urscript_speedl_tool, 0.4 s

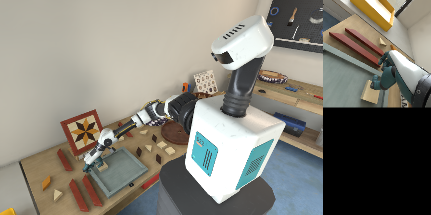R -337 831 703, 0 100 0, -76 0 -65, 22, tips 16 21 107, 16 73 108, 6 44 73, -10 40 65, -21 39 59. Base. Camera 884, 3 48 88, 100 -7 0

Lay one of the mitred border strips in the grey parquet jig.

speedl(in_tool([0.103, 0.190, 0.003, -0.01, -0.01, 0.00]), a=5)
rq_move(202)
set_thumb([0.002, 0.011, 0.002])
set_index([0.000, -0.003, 0.002])
set_middle([0.000, 0.000, 0.000])
set_ring([0.002, 0.000, 0.001])
set_little([-0.002, 0.000, 0.001])
set_base([0.000, 0.000, 0.000])
